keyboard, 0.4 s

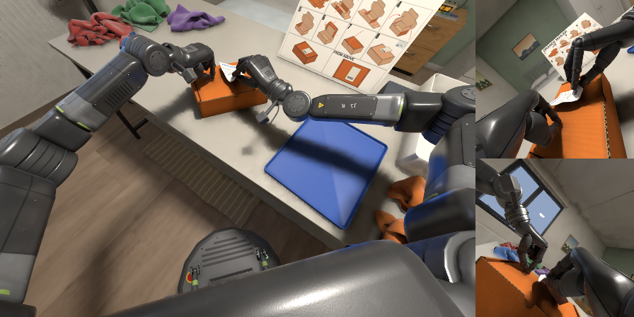R 12 350 486, -55 56 62, -37 -83 42, 0, tips 15 42 125, 22 52 126, 4 50 125, -13 47 121, -28 48 109. L -73 376 514, 26 91 31, -58 40 -71, 0, tips 10 -40 120, 18 -45 123, 7 -44 65, -10 -42 58, -21 -41 53. Base. Camera 1245, 3 88 47, 100 -4 0

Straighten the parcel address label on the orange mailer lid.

R> d1 r1 thumb -1 -6 1 index 1 5 1 middle 0 3 1 L> thumb -1 15 5 index -2 -15 7 middle 0 0 3 ring 0 1 3 little 0 1 2
